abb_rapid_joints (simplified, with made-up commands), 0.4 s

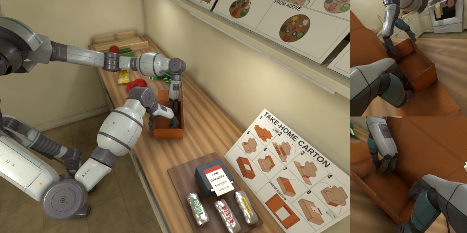R joints 79 30 -56 105 42 -89 47, 729 -29 924, -16 0 -99, 97 19 -16, 84, tips 23 6 154, 30 110 155, 6 111 155. L joints 79 31 -45 72 89 -86 -62, 795 163 881, -6 -1 -100, 0 100 -1, 0, tips 22 -50 151, 30 -67 153, 6 -69 152. Torso joints 463. Base. Camera 748 -696 1659, 5 71 -70, 100 -6 2
T_ROB_R: MoveAbsJ [78.8,29.9,-56.0,104.7,42.4,-89.4,46.9], v10, fine, tool0;
T_ROB_R: g_MoveTo 84.2;
T_ROB_R: Set_thumb [22.6,5.9,153.6];
T_ROB_R: Set_index [29.8,109.6,154.8];
T_ROB_R: Set_middle [6.5,111.5,155.0];
T_ROB_L: MoveAbsJ [79.2,31.3,-45.3,71.7,88.5,-86.4,-61.7], v10, fine, tool0;
T_ROB_L: g_MoveTo 0.0;
T_ROB_L: Set_thumb [21.6,-50.5,151.1];
T_ROB_L: Set_index [29.7,-67.3,153.3];
T_ROB_L: Set_middle [5.9,-68.6,152.3];
Set_torso [462.7];
Set_base [0.0,0.0,0.0];

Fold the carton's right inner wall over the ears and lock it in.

T_ROB_R: MoveAbsJ [79.9,29.3,-56.8,103.2,42.9,-91.5,46.0], v20, fine, tool0;
T_ROB_R: g_MoveTo 74.2;
T_ROB_R: Set_thumb [21.6,15.8,153.9];
T_ROB_R: Set_index [29.8,103.6,154.8];
T_ROB_R: Set_middle [6.1,108.1,153.9];
T_ROB_L: MoveAbsJ [79.1,30.6,-45.7,70.2,88.5,-86.5,-62.4], v20, fine, tool0;
T_ROB_L: Set_thumb [24.8,-72.9,141.7];
T_ROB_L: Set_index [29.1,-51.2,146.1];
T_ROB_L: Set_middle [6.8,-62.8,150.4];
Set_torso [461.7];
